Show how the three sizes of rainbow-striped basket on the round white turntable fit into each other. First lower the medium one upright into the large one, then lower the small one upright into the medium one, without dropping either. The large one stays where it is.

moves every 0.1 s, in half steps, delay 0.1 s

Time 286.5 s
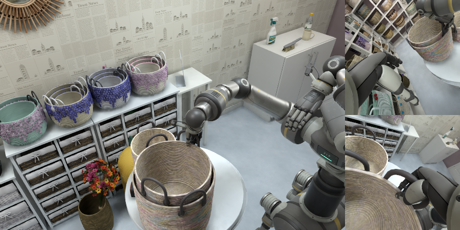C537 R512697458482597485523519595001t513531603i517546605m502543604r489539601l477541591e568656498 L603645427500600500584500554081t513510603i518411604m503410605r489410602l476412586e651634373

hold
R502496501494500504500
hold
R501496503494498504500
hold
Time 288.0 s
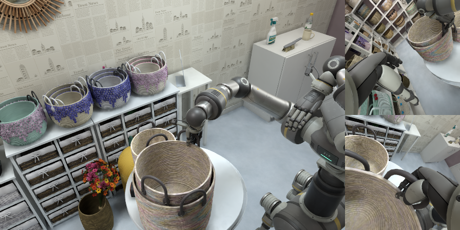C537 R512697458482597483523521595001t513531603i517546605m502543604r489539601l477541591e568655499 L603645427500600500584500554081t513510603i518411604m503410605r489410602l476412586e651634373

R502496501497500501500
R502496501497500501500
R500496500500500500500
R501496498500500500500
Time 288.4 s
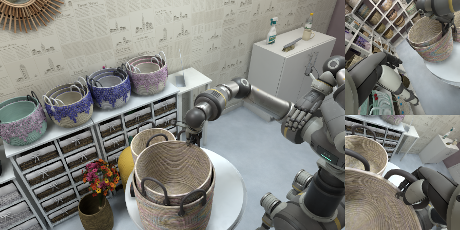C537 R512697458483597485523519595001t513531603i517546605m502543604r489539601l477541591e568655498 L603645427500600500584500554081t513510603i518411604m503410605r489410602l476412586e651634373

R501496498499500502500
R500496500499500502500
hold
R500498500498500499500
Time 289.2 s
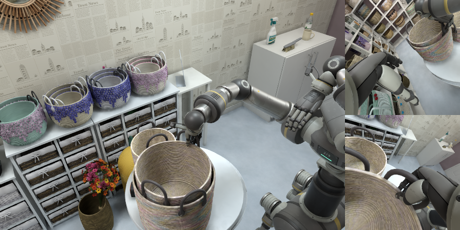C537 R512697458484598489523514596001t513531604i517546605m502543604r489539601l477541591e568656495 L604645427500600500584500554081t513510603i518411604m503410605r489410602l476412586e651634373

R500500500
R500502500500500500500
R500504500
R500504500500500500500
R500506500500500500500
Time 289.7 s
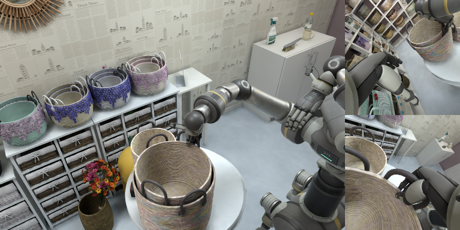C537 R512698458485598490524514596001t513531604i517545604m502543604r489538601l477541591e568656495 L604645427500600500584500554081t513510603i518411604m503410605r489410602l476412586e651634373

R501506498
R501506498501500498500
R498504499
hold
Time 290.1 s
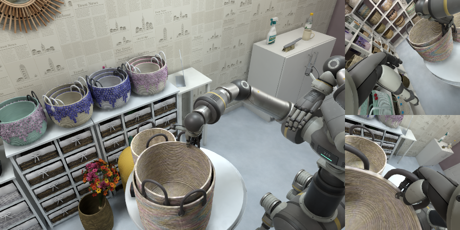C537 R512699458486598490524513596001t513531604i517545604m502543604r489538601l477541591e568656495 L604645427500600500584500554081t513510603i518411604m503410605r489410602l476412586e651634373

hold
hold
R500500500497500501500
R500498500496500505500
R500496500494500504500
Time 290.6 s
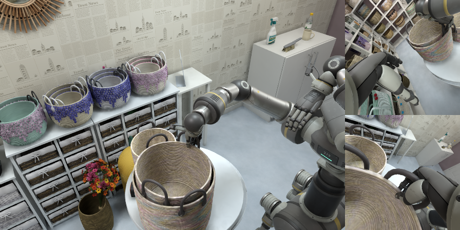C537 R512699458485598490524513596001t513531604i517545604m502543604r489538601l477541591e568656495 L604645427500600500584500554081t513510603i518411604m503410605r489410602l476412586e651634373

R500496500494500504500
R499496502494500504500
R501494503491500505500
hold
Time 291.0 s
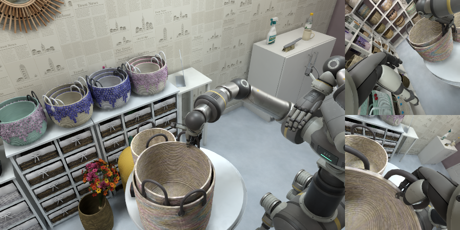C537 R512699458483598487523517596001t513531604i517545605m502543604r489539601l477541591e568656497 L603645427500600500584500554081t513510603i518411604m503410605r489410602l476412586e651634373

R501492503494500504500
R502490501
R502486501
R501482498
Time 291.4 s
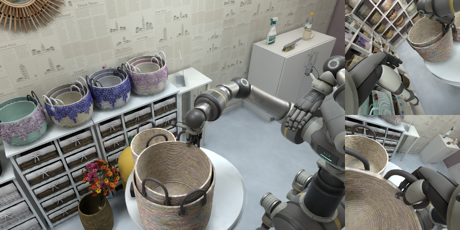C537 R512698458482597485523519595001t513531604i517546605m502543604r489539601l477541591e568656499 L603645427500600500584500554081t513510603i518411604m503410605r489410602l476412586e651634373

R501480498
R501478498
R500478500
R500478500
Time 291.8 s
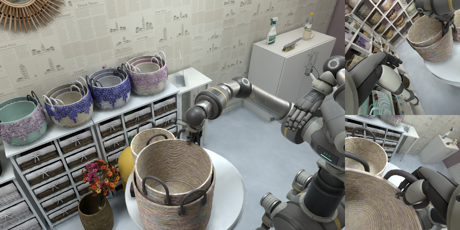C537 R512695458482597485523519595001t513531603i517546605m502544604r489539601l477541591e569654498 L603645427500600500584500554081t513510603i518411604m503410605r489410602l476412586e651634373

R500482500
R500486500
R502488501497500501500
hold
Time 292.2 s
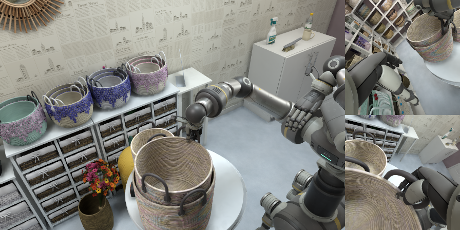C537 R512692458482597485523519595001t513531603i517546605m502544604r489539601l477541591e569653497 L603645427500600500584500554081t513510603i518411604m503410605r489410602l476412586e651634373

hold
hold
R502498501495502502500
R504498500495506502500
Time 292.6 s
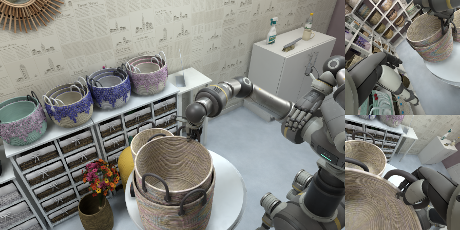C537 R512691458483597485523518595001t513531603i517546605m502544604r489539601l477541591e570653496 L603645427500600500584500554081t513510603i518411604m503410605r489410602l476412586e651634373

R505496498495506502500
R505496498495506502500
R505498498495508502500
R508498497495508502500
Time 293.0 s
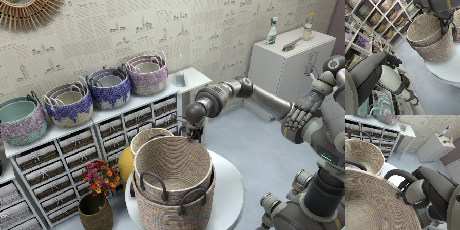C537 R513691458482597486528519594001t513531603i517546605m502544604r489539601l477541591e570653496 L603645427500600500584500554081t513510603i518411604m503410605r489410602l476412586e651634373

R508496497495506502500
R509496495495506502500
R509496495496508503500
R509498495496508503500e505492494
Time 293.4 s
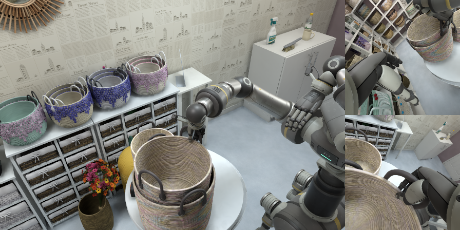C537 R515691457482597486533519592001t513531603i517546605m502544604r489539601l477541591e570653496 L603645427500600500584500554081t513510603i518411604m503410605r489410602l476412586e651634373

R509498495496506503500e505490494 Le500500500
R511496496494506504500
R507504494495506502500
R502496492495508502500t500526487i499476486m502494497
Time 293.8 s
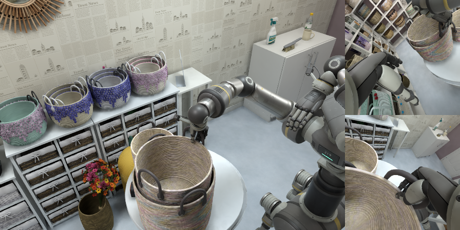C537 R516692456481597487538519591001t513532603i517546605m502544604r489539601l477541591e570652495 L603645427500600500584500554081t513510603i518411604m503410605r489410602l476412586e651634372

R514490498496508505500
R514492498496506505500
R507502494496506503500t500525487m501491495r502494497
R501506494496506503500
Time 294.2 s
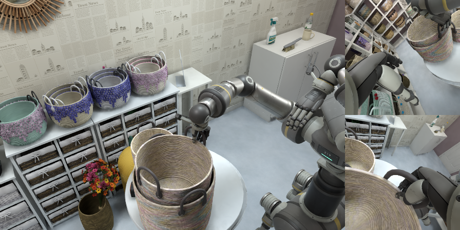C537 R518691455480597488542520588001t513531603i517546605m504544604r489539601l477541591e571651495 L604644428500600500584500554081t513510603i518411604m503410605r489410602l476412586e652633373

R506498496496506505500m500489494
R512492499494504504500m499488493r501495498
hold
R501498498496502503500
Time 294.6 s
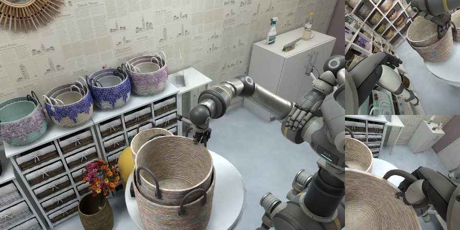C537 R520691454479597488545520587001t513531604i517545605m505544604r490539602l477541591e571651495 L604644427500600500584500554081t513510603i518411604m503410605r489410602l476412586e652633373

hold
hold
R502494501t501526487i498478487
hold
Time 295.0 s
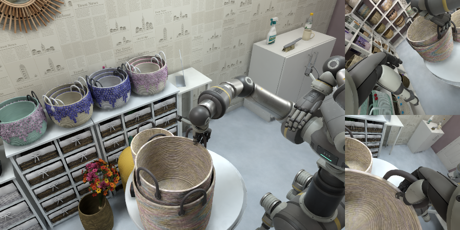C537 R519692454479597488546520586001t513531604i517545605m505544604r490539602l477541591e571651495 L604645427500600500584500554081t513510603i518411604m503410605r489410602l476412586e651634373

R498500499
R498502499
R497502501
R497504501496500503500
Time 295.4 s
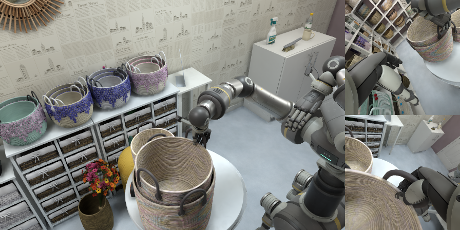C537 R519693454480597489546520586001t514531604i518545605m505544604r490539602l477541591e571651494 L603645427500600500584500554081t513510603i518411604m503410605r489410602l476412586e651634373

R498504499
R499504497497500501500
R501502498
R500502500
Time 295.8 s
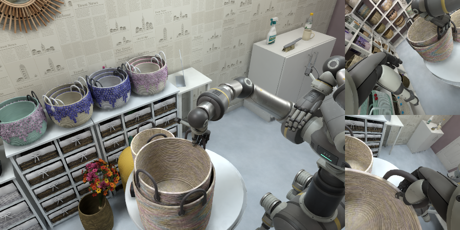C537 R519694454481597489546519587001t514531604i518545605m505544604r490539602l477541591e570652494 L603645427500600500584500554081t513510603i518411604m503410605r489410602l476412586e651634373

R500502500
R500504500
R502504501
R501502503t502526487r501495497
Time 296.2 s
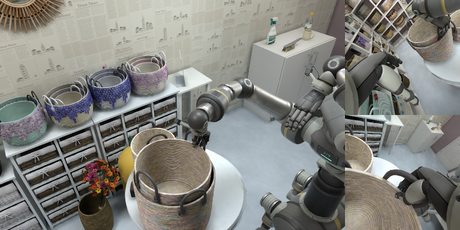C537 R518696454481597489546519587001t514531604i518545605m505544604r490539602l477541591e570653494 L603645427500600500584500554081t513510603i518411604m503410605r489410602l476412586e651634373

R501500503496500505500
R501500503
R503500504r500496498
R505500504e504490506
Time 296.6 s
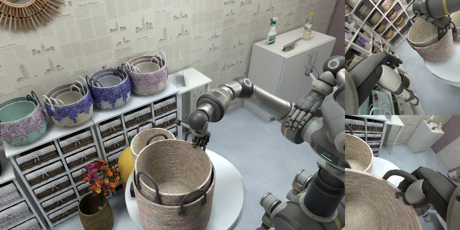C537 R519697454480597489546519587001t514531604i518545604m505544604r491539601l477541591e570653495 L603645427500600500584500554081t513510603i518411604m503410605r489410602l476412586e651634373

hold
Rm499489494r501494497
hold
hold
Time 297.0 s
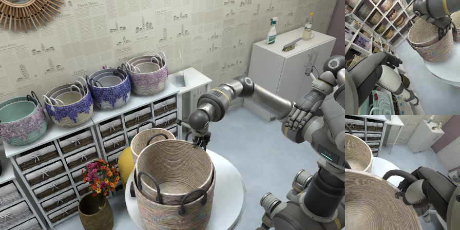C537 R519697454480597489546519587001t514531604i518545604m504544604r490539602l477541591e570652495 L604645427500600500584500554081t513510603i518411604m503410605r489410602l476412586e652633373

Rm500491495
hold
hold
R502492501
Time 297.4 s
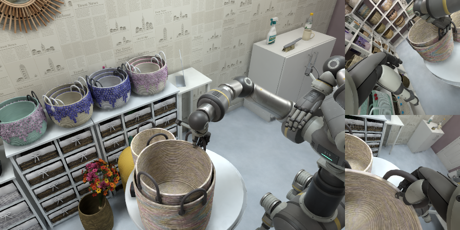C537 R519697454480597489546519587001t514531604i518545604m504544604r490539601l477541591e570652495 L604645427500600500584500554081t513510603i518411604m503410605r489410602l476412586e652633373

hold
hold
hold
R501496503
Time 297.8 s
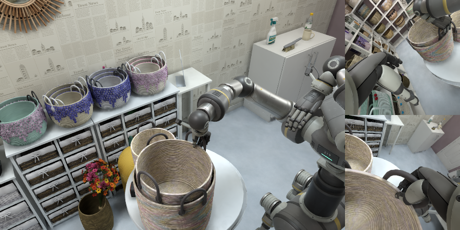C537 R519697454480597489546519587001t514531604i518545604m504544604r490539601l477541591e570652495 L603645427500600500584500554081t513510603i518411604m503410605r489410602l476412586e652633373

hold
R502498501497502501500
hold
R500500500499500502500
R500500500499500502500
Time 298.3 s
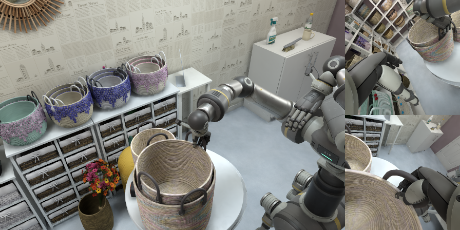C537 R519697455481598489547518586001t514531604i518545604m504543604r490539601l477541591e570652495 L603645427500600500584500554081t513510603i518411604m503410605r489410602l476412586e652633373

R500500500500500500500
Re494508495
R502500501499500502500
R501500503
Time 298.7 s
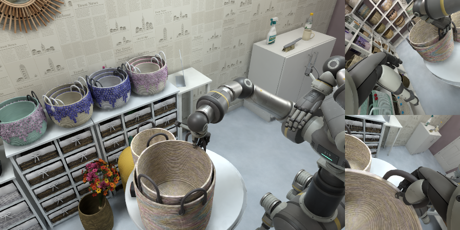C537 R519698454483598492547516587001t514531604i518545604m504543604r490539601l477541591e570652493 L603645427500600500584500554081t513510603i518411604m503410605r489410602l476412586e652633373

hold
R501498503
R502498501497500501500
R502498501
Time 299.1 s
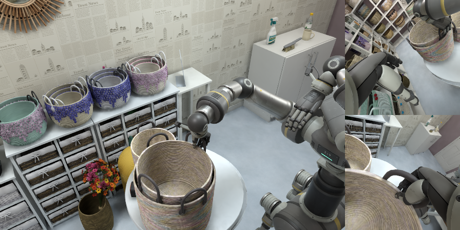C537 R519698455483598492547516587001t514531604i518545604m504543604r490539601l477541591e570653494 L603645427500600500584500554081t513510603i518411604m503410605r489410602l476412586e652633373

hold
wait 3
R502496501496500505500
R503494504
R503492504495500506500
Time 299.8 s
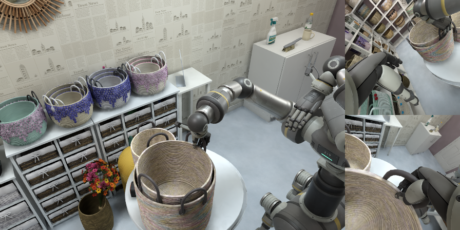C537 R520698455483598491547516587001t514531604i518545604m504543604r490539601l477541591e570653494 L603645427500600500584500554081t513510603i518411604m503410605r489410602l476412586e652633373

R503490504493502506500
R501488503492502507500
R501486503493500506500
R502484501
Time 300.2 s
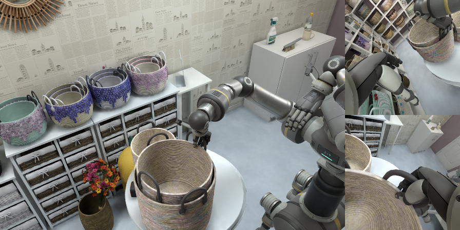C537 R520697455480597489547519586001t514531604i518545604m504543604r490539601l477541591e570652496 L603645427500600500584500554081t513510603i518411604m503410605r489410602l476412586e652633373

R500484500
R500484500
R500486500
R500486500
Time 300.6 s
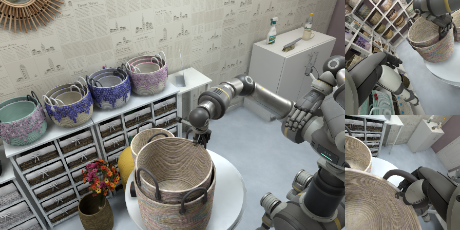C537 R520695455480597488546520586001t514531604i518545604m504543604r490539601l477541591e571650496 L603645427500600500584500554081t513510603i518411604m503410605r489410602l476412586e652633373

R499486502496498505500
R496488503496494505500
R493490506496492503500
R490494506496492503500t503527487i498478487m500492496
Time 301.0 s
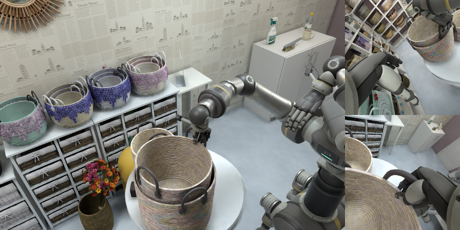C537 R519693456480597488545520587001t514531604i518545604m504543604r490539601l477541591e572650496 L603645427500600500584500554081t513510603i518411604m503410605r489410602l476412586e652633373

R490498506496492503500
R490500506496492503500
R494502504496494505500m501494497
R496506503
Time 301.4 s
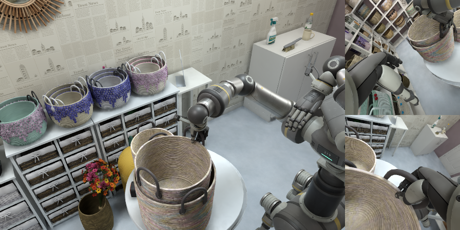C537 R517693457482597487539520590001t514531604i517546605m503543604r490539601l477541591e571650496 L603645427500600500584500554081t513510603i518411604m503410605r489410602l476412586e652633373

R499508502496498505500
R500508500t502525487m501492496
R500508500
R500506500494500504500
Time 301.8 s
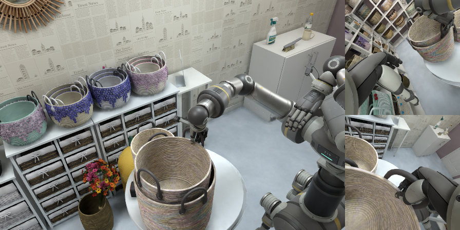C537 R517695457481597486537520590001t514531604i517546605m503544604r490539601l477541591e571651497 L603645427500600500584500554081t513510603i518411604m503410605r489410602l476412586e652633373

R500506500
R501504503
R503504504
R502504505 L500500500
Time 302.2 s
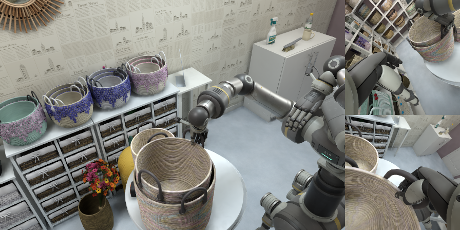C537 R517696457480597486537521590001t514531603i517546605m504544604r490539601l477541591e571651498 L604645427500600500584500554081t513510603i518411604m503410605r489410602l476412586e652633373

hold
hold
hold
R498498504
R498494504
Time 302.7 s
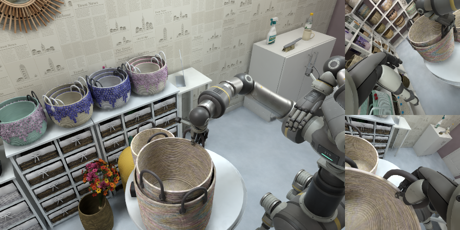C537 R517696458479597486537521591001t514531603i517545604m504544604r490539601l477541591e571651499 L604645427500600500584500554081t513510603i518411604m503410605r489410602l476412586e652633372

R496490503496500500500
R497488501497500501500
R498486499497500501500m500491495
R500486500
